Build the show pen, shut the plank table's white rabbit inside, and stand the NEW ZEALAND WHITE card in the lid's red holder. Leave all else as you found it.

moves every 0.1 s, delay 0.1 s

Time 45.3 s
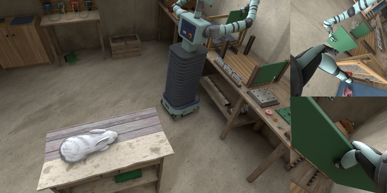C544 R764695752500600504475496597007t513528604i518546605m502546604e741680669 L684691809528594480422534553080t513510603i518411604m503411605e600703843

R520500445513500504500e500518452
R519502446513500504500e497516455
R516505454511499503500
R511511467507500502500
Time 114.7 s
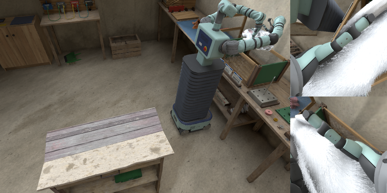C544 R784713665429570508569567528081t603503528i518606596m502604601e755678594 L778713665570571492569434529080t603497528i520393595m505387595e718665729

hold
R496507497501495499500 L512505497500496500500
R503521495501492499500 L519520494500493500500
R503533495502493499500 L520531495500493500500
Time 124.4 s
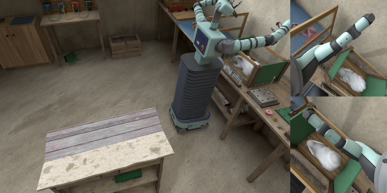C544 R798714649437577508575558533073t603503528i517588605m503590605e746681598 L749689749551545427461436434073t603497528i518412605m504410605e648681788

B476555446
B475557443
B476557443
B477554446
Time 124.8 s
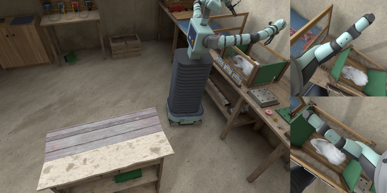C544 R780713648439577517579558520073t603503528i517588605m503590605e722681606 L747689756539544419451436441073t603497528i518412605m504410605e657682808

B479549452
B482542459
B486533468
B490522478
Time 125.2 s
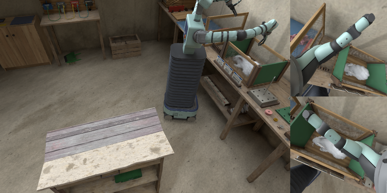C544 R765713650442577526581558508073t603503528i517588605m503590605e702681616 L749689761527544414443436449073t603497528i518412605m504410605e668682826

B495510489
hold
hold
hold
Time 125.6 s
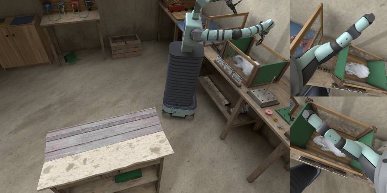C544 R761714650444577529581558504073t603503528i517588605m503590605e696681619 L750689762523544413440436452073t603497528i518412605m504410605e672682830

hold
hold
hold
hold
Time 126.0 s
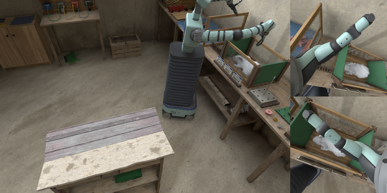C544 R761714649443577529581558504073t603503528i517588605m503590605e696681618 L750689761523544413441436451073t603497528i518412605m504410605e670681830

hold
hold
hold
Le504506500
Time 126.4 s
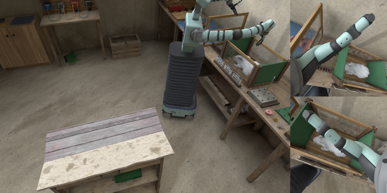C544 R761714650443577529581558504073t603503528i517588605m503590605e696681619 L750689761523544413441436452073t603497528i518412605m504410605e671682830

Le509515500
Le512522500
Le513519498
hold
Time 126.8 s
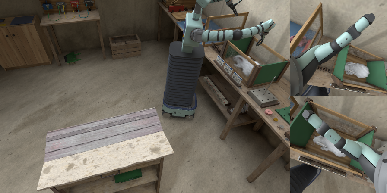C544 R761714650444577529581558504073t603503528i517588605m503590605e696681619 L750689762523544413440436452073t603497528i518412605m504410605e673687830

hold
hold
hold
hold
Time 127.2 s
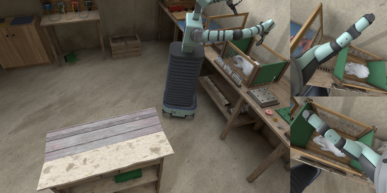C544 R761714650443577529581558504073t603503528i517588605m503590605e696681619 L750689761523544413441436452073t603497528i518412605m504410605e675689830

hold
Re502507503 Le502500499
Re504510504
Re503511504
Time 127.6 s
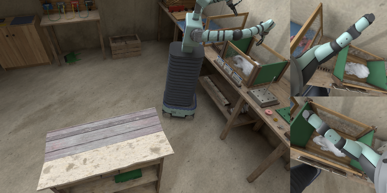C544 R761714650443577529581558504073t603503528i517588605m503590605e697682619 L750689762523544413441436452073t603497528i518412605m504410605e674689830

hold
hold
hold
R494498496499500494500t497495514i500497501m500497500 L494498515498499501500t497505514i500503501m499503500
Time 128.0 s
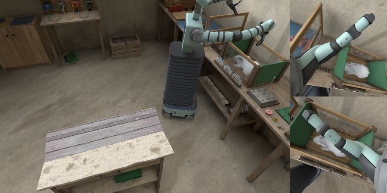C544 R761714650443577529581558504073t603503528i517588605m503590605e697685619 L750689761523544413441436452073t603497528i518412605m504410605e674689830

R490498492498501488500t484488540i500491501m500491500 L489497530497498502500t484512540i500509500m499509500e476502509
R486498488498502484500t462487559i500488501m500488500 L485495537497497502500t462512558i500512500m500512500e479515509
R485498486498502482500t438496559m500488500 L485495540496497502500t438504558i500510499m500512500
R486498486497501482500t424509540m500490500 L486497542495497502500t424491540i500510500m500512500
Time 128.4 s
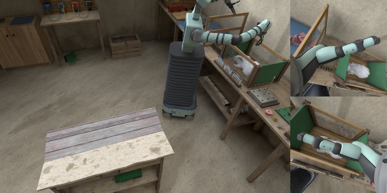C544 R759714647457586527589545501077t589492565i517579607m503582605e691687606 L747688773525541412443433452076t589508564i518421606m503418605e667691833

R488500486497501483500i500496499m500495500 L486498543495496503500i500506500m500512500
R489500486498502483500t469510505i500499499m500496500 L487499543495496504500t469490505i500506500m500505500
R488500486498502482500t490510500i500498499 L487500543495496503500t490490500i500504500m500505500
R487500486497501482500t497502500m500498500 L486500542495496503500t497488500e489513502
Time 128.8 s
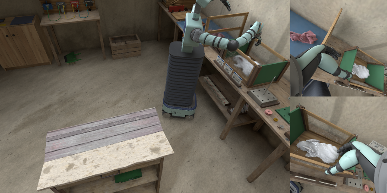C544 R754714641483596523598518497061t515500605i517573606m503573605e680692591 L742688792528535411449426455056t515500605i518431605m503431605e660701835

R486501485497501483500t500512500i500492500m500495499 L486500542495496504500t499496500i500503500e492511501
R487501485497502483500t500501500i500499500m500500499 L487503542494495504500t501487499i500510499m500506499
R488500486497502483500t500504500i500497500m500499500 L488507541493494504500t500498500i501500500m500501500
R487501486497501483500t500498499i500503500m500502500 L490516538491494505500t500493500i500502500m500502500
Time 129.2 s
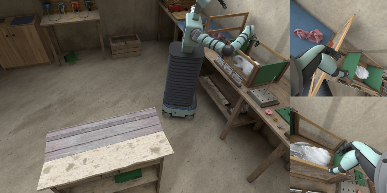C544 R750715635510598518599490495048t513509605i517568605m504569605e668696581 L737689811532528410456420459042t513490605i517436605m503434605e656706836

R487501486497501482500 L492525533490493506500t500501500i500495500m500497500
R488502486498502482500m500501500 L495533524490492506500t500501500i500497500m500498500
R488502486498502482500 L498539514490492506500e494528496
R488502485497502482500 L501543506490492506500e496531494
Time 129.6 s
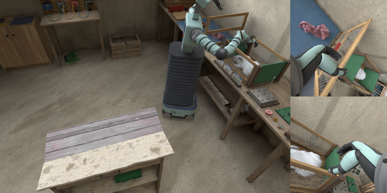C544 R746716629537592513593464493052t513507604i517571605m503571605e655701574 L735699826540518410467411468040t513487604i518435605m503434605e651712836

R488502485497502482500 L503544500490493506500e495530493
R488502485497502482500 L504543498491493506500e496529491
R488502486497501482500 L504543497491493506500e496528490
R488502486497501482500 L503543497491493505500e496527489
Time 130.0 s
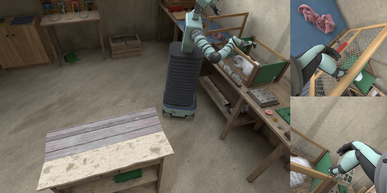C544 R741717623561579508579439493052t513507604i517571605m503571605e642707570 L736719828549508413479405479041t513488604i518434605m503434605e649726833

R489503486497502482500 L503543497491493505500e497527488
R489502486497502482500 L504542497491493505500e499525487
R490503485497502482500 L504543498491493506500e500524486
R490503485497503481500 L504543498491493506500e501522486
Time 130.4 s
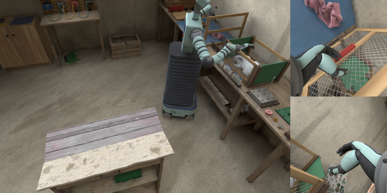C544 R737717617580560503560420496052t513507604i517571605m503571605e630718570 L739738827557500418488401491041t513488604i518434605m503434605e648738828

R490503485498503481500 L504542497491493505500e501521486
R491502486498502484500 L503536497493494504500e502517487
R492502489498502487500 L502528498494495504500e502513490
R496502493499501492500 L501515499
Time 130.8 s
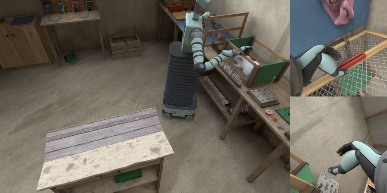C544 R733718611593537499537407498052t513507604i517571605m503571605e620736577 L741757826565494424496400504041t513488604i518434605m503434605e648747821

hold
hold
R499498500500501500500
hold
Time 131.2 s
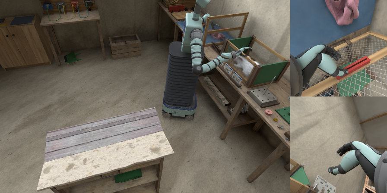C544 R732719609595531498531405499052t513507604i517571605m503571605e617743581 L742761826567494426498400507041t513488604i518434605m503434605e649748820

hold
R499499499
hold
hold
L499498499
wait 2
L509497491499500500500t500497500i500503500m500502500
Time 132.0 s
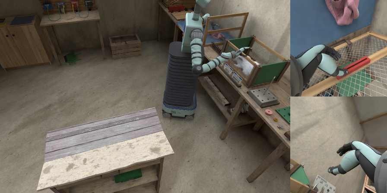C544 R732718609595531497531405499052t513507604i517571605m503571605e617743581 L742761826567494426498400507041t513488604i518434605m503434605e648748820

L518496483t500496500i500502500m500501500
L518496481t501487498i500508499m500504499
L516497483t500499500i500501500m500500501
L513497486t500492499i500506500m500504500
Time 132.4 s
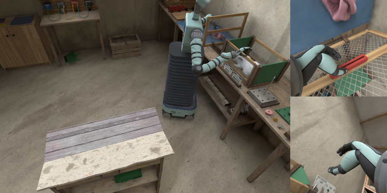C544 R732718609595531497531405499052t513507604i517571605m503571605e617743581 L747760820567493426498400508034t513483604i518437605m503435605e652749819

L510497488t499504501i500498501m500501501e509504494
L509497489
L508497490
L504498494i500499500
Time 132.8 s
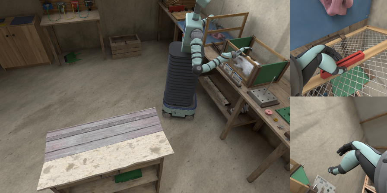C544 R732718609595531497531405499052t513507604i517571605m503571605e617742581 L753760814567493426498400508031t513481604i518438606m503437605e656750817

hold
L499498499
hold
Lt500496500i500504500m500503500
Lt500494500i500506500m500506500
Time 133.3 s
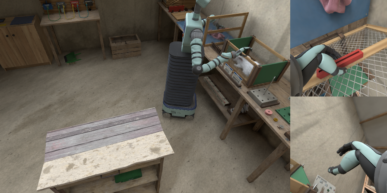C544 R732719609595531497531405499052t513507604i517571605m503571605e617742581 L754760813567493426498400508033t512483605i518437606m503437606e657751816

Li500506500
Lt500495500i500506500m500506500
Lt500495500i500506500m500501500
Li500501500
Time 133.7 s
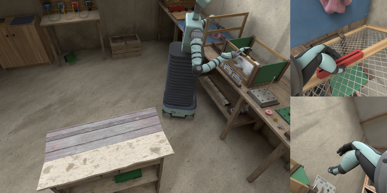C544 R732719609595531497531405499052t513507604i517571605m503571605e617742581 L754760813567493426498400508022t512478605i518443606m503442606e657751816

Lt500499500i500503499m500503499
Lt501488496i499511496m500507497
Lt503477491i499519494m500511496
Lt504470486i499523491m501514495
hold
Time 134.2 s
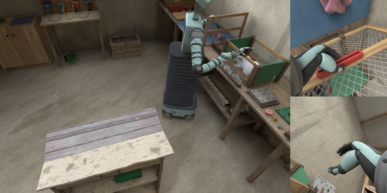C544 R732719609595531497531405499052t513507604i517571605m503571605e617742581 L754760813567493426499400507018t513474604i518446606m503442606e657751816

L499495500
L499492501
L498487501m499514494
L497482501
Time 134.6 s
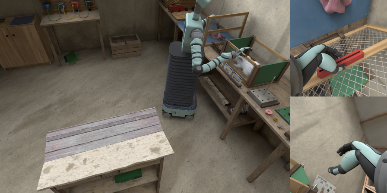C544 R732719609595531497531405499052t513507604i517571605m503571605e617742581 L754759813567494426499400508017t514474604i524446606m505442606e657750817

L497476502i492523490
L496473502
L494473501t503471486i491521491
L494474500e498493505
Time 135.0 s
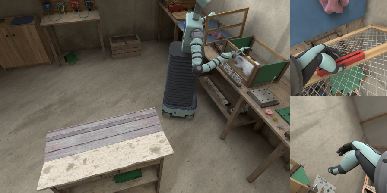C544 R732718609595531497531405499052t513507604i517571605m503571605e617742581 L753750813567494426499400508017t513474604i528447605m504441606e656747820

L494476499
L494478498500501499500t508473487i497522491
L492480498501502498500
L490481498503502498500
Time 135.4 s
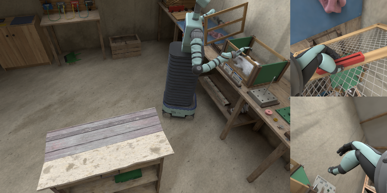C544 R732719609595531497531405499052t513507604i517571605m503571605e617742581 L751741813566494425498400507017t508472603i515445605m503440607e655743823

R498498499 L490481497503503498500i503524490
L490481497504504497500t509472487i503525490m500512495
L491480496505504497500
L493478494505505496500t505471486m501509497e500493505
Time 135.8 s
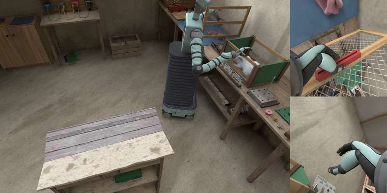C544 R732718609595531497531405499052t513507604i517571605m503571605e617742581 L747735813563496422494400500015t514473604i515444606m503445605e652740826

L495477492506505496500t501471486i499524490m500507498e503494504
L496475490508506495500
L498474486509507494500i496522492
L499475483509507494500t503470485i491517493
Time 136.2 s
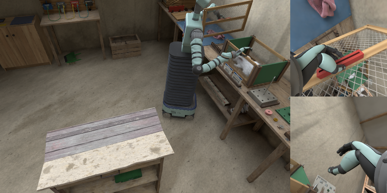C544 R732718609595531497531405499052t513507604i517571605m503571605e618743581 L745725809556501417488401490015t511474604i526447605m504444605e653736828

L502476481509507494500t508470486i491515494m500511496
L504477479510508493500t513472487i494516493m500515494e515491501
L506479476510509493500i497518492m500518493
L508480474511509494500
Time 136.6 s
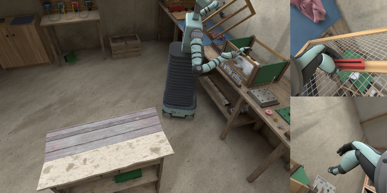C544 R732718609595531497531405499052t513507604i517571605m503571605e618742581 L747716800546509412476406477014t501470601i518448605m503439607e657731829

L508480471512509494500t519474488
L508481468512509493500e522488498
L509482466512509492500t517473487i498520491m502515494e524490495
L509483464512510492500e525487495
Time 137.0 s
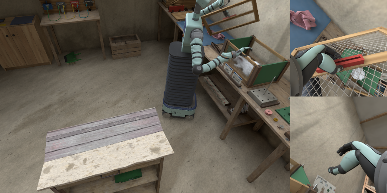C544 R732718609595531497531405499052t513507604i517571605m503571605e618742581 L751710787535522409462414465015t507472603i518445606m501442606e666725829

L510484462512510492500i499523491m502512496e527486493
L510486460513510492500t509472486i501525490m501510497e530487490
L511487458513510492500e531486488
L511490457513510492500t501471486i497524490m500506498e533489484
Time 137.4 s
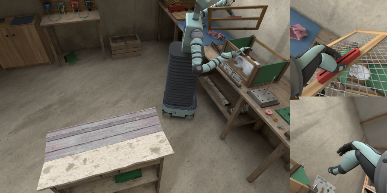C544 R732718609595531497531405499052t513507604i517571605m503571605e617742581 L756705770524537410447428456015t519473604i520444606m503447604e678719826

L511491456513510492500e534492480
L512492455513511491500t499470485i495522491e535493476
L513494454513511491500i492519493e535495472
L513497453512510492500e534497468
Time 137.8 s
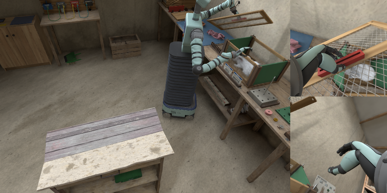C544 R732719609595531497531405499052t513507604i517571605m503571605e617742581 L761703750516553417431445452016t511473604i523446605m503442606e693714817

L513499453512510492500t509472486i496519492m501514495e532499465
L513501454512510492500e530500462
L513503454512509493500t514473488i497520492m501517494
L514504455511508493500
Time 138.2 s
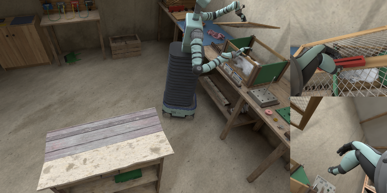C544 R732719609595531497531405499052t513507604i517571605m503571605e617742581 L767704730511566426419463455015t506471603i520446605m503440607e707713802

L514505456510508493500
L513507457510508494500t514472487i500522491m501514495
L513509458510507494500t513471486i501523490m501511495
L513510460509507494500t509470485i498521491m501509496
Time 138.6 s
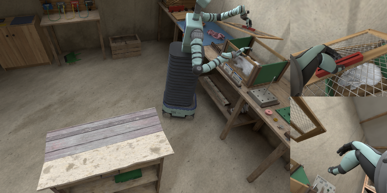C544 R732719609595531497531405499052t513507604i517571605m503571605e617742581 L774708711509577437410478461016t513474604i522446606m502445606e716712785

L513510462508506494500i496520492m500506498
L512511464507506495500t505470485i502524490
L511511466507505496500
L510511469506505496500t499471486m501504499
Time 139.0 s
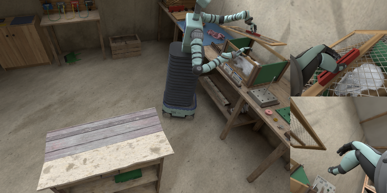C544 R732719609595531497531405499052t513507604i517571605m503571605e617742581 L780714694510584446406490468015t518473604i517444606m502447605e720711769

L510511472505504496500
R498499504 L509510474504504497500
R499502519 L508509477503503497500t499471486i500525490m501506498
R500506535 L508509481502502497500
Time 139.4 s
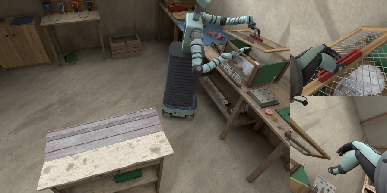C544 R732719610595531497531405499052t513507604i517571605m503571605e617743581 L784720681511587453404497473015t514473604i517444606m502445606e720710757

R500509545 L507508484501502498500t502472486m500509496
R500510551 L505506487501501499500
R501511553e523525526 L504505490
R500511551e522523528 L502503492
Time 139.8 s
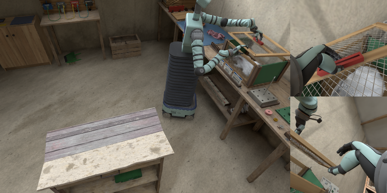C544 R733724630595531497531405498052t513507604i517571605m503571605e625752589 L788724674512588455403500475016t507473603i516446606m501443606e720709748

R500509545e519520527 L501501495
R500507537e515516524 L500499498t510471487i501522490m501510496
R499503522 L499497500
hold
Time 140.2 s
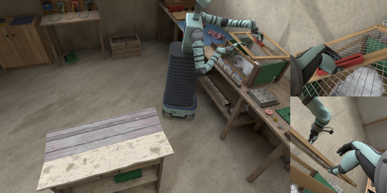C544 R734728648595531497531405499052t513507604i517571605m503571605e633762601 L789726671512588454403500475016t506473603i514446605m501443606e719708745

R498499501 Li503524489m501508497
hold
L498497501
Li502523490m502506498
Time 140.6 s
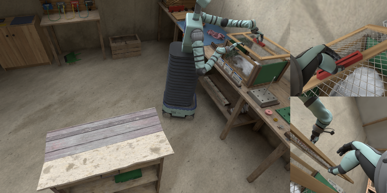C544 R734729648595531497531405499052t513507604i517571605m503571605e634762602 L789726671512588454403500475016t509474604i515446606m501445605e719708745

R500498501 L498497502
L497497503
hold
hold
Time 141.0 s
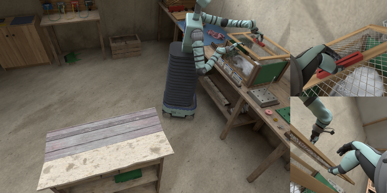C544 R735729648595531497531405499052t513507604i517571605m503571605e634762602 L789726671512588454403500475016t509474604i515446606m502444606e719708745

Lt506470486m500508497
hold
R503499506499502500500t500506500i500495500m500495500
R509499514497506500500
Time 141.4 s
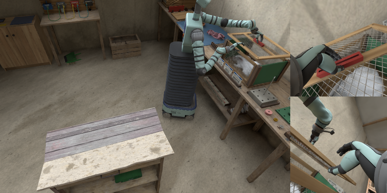C544 R735729648595531497531405499052t513507604i517571605m503571605e634762602 L789726671512588454403500475016t508474604i515446606m501444606e719708745

R514500518496507500500t500506500i500495500
R517502515497506500500t500505500i500495500m500495500
R518503508t500504500i500495500
R517504502499501500500t500504500i500495500m500496500e515497503
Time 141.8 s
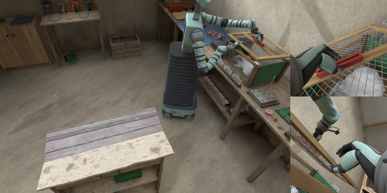C544 R742730654594531486531405500039t513514604i517564605m504565605e642765611 L789726671512588454403500475016t508474604i515446606m501444606e719708745

R512502498t500504500i500495500m500496500
Ri500495500m500496500
Rt500504500i500495500m500496500
R498498502i500495500m500496500
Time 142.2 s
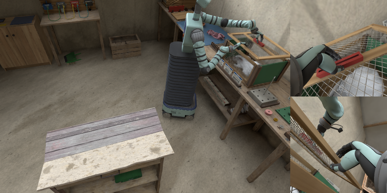C544 R747731653594531486531405501029t513518604i517558605m504560605e646765612 L789726671512588454403500475016t508474604i515446606m501444606e719709745

Rt500504500i500495500m500496500
Rt500504500i500495500m500496500
Rt499504500i500495500m500496500
Rt499504500i500495500m500496500
